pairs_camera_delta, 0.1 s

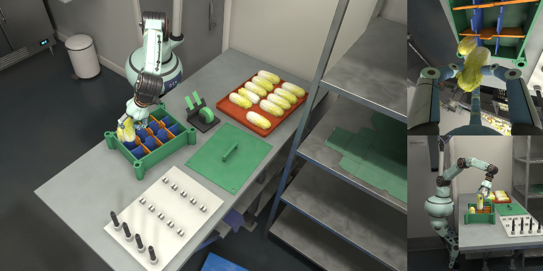R -295 -50 1301, -44 50 75, 11 85 -51, 42, tips 0 -32 147, 17 10 143, -30 19 147. Base. Camera 1152, 1 -67 -74

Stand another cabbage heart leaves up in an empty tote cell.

position x=-1 y=+12 z=+15 rotation rx=-0.2 ry=+0.2 rz=-0.1 grip=-15 thumb thumb_x=+0 thumb_y=+10 thumb_z=-3 index index_x=-1 index_y=+0 index_z=+0 middle middle_x=+11 middle_y=-14 middle_z=-4 | base forward=+0 left=+0 turn_left=+0.0
